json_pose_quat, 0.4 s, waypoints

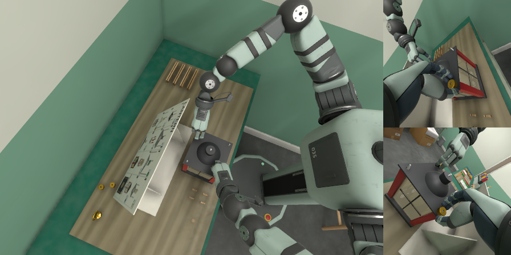R 496 -126 193, 2 7 -100, 18 98 7, 26, tips 13 20 105, 20 58 105, 5 59 106, -8 34 53. L 421 34 194, 1 -7 -100, -17 98 -7, 26, tips 12 -20 105, 20 -58 106, 5 -59 106, -8 -34 53. Base. Camera 572 147 880, -6 -38 -92, -100 -5 8
{"right": {"position": [0.496, -0.126, 0.193], "rotation": [0.005, 0.091, 0.995, 0.037], "gripper": 0.026, "thumb": [0.013, 0.020, 0.105], "index": [0.020, 0.058, 0.105], "middle": [0.005, 0.059, 0.106], "ring": [-0.008, 0.034, 0.053]}, "left": {"position": [0.421, 0.034, 0.194], "rotation": [0.003, -0.084, 0.996, -0.034], "gripper": 0.026, "thumb": [0.012, -0.020, 0.105], "index": [0.020, -0.058, 0.106], "middle": [0.005, -0.059, 0.106], "ring": [-0.008, -0.034, 0.053]}, "base": [0.000, 0.000, 0.000]}

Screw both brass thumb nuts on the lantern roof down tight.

{"right": {"position": [0.495, -0.126, 0.193], "rotation": [-0.011, -0.314, 0.949, 0.035], "gripper": 0.025, "thumb": [0.013, 0.021, 0.105], "middle": [0.005, 0.058, 0.106], "ring": [-0.008, 0.034, 0.055]}, "left": {"position": [0.421, 0.035, 0.193], "rotation": [0.018, -0.475, 0.880, -0.028], "middle": [0.005, -0.058, 0.106], "ring": [-0.008, -0.034, 0.055]}, "base": [0.000, 0.000, 0.001]}
